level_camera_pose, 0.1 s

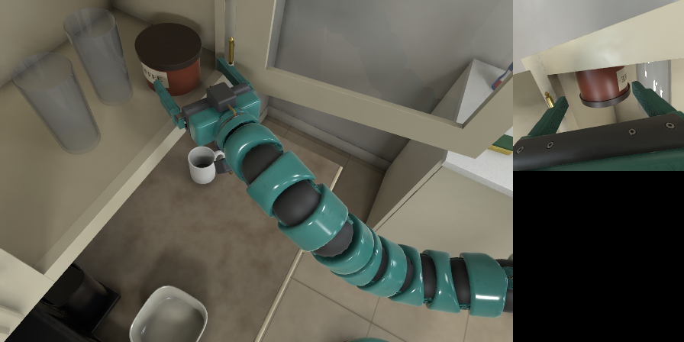R -69 410 433, -55 5 83, -83 0 -55, 106. Camera 1822, 8 85 53, 100 -9 0
R483602358445505583417500445106

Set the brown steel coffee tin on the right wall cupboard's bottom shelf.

R491602350451505587413500451110
